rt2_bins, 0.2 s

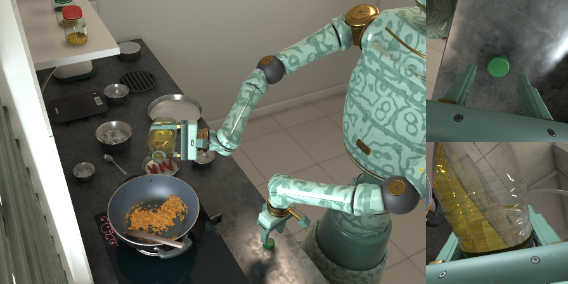R 720 -265 292, 91 -42 0, -15 -34 93, 70. L 469 36 57, 0 0 -100, 98 21 0, 57. Camera 1022 610 1107, -37 -65 -66, -89 45 5

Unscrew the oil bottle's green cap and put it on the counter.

0 128 128 128 127 129 128 103 125 133 160 128 128 128 122
